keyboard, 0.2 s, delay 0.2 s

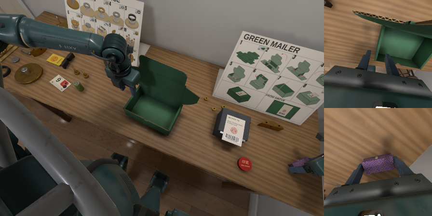R 583 628 51, 0 100 1, 93 0 36, 84. L -120 511 322, 0 100 0, 89 0 -45, 40. Base. Camera 648, 3 90 43, 100 -3 0

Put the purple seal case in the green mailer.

R> a1 s1 x10
